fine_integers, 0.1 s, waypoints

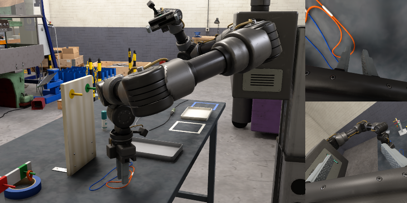R 410 -120 497, -19 98 -10, 91 14 -39, 110. L 457 327 38, 0 0 -100, -63 78 0, 26. Camera 170 1249 529, 20 -95 -25, -98 -20 0
41042,-11998,49706,-13422,-10896,-7281,11000,45734,32711,3808,10439,-29595,-30,2564

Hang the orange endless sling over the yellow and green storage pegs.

41029,-11996,49725,-13420,-10897,-7281,11000,45972,32663,3025,10913,-29516,-7,2564
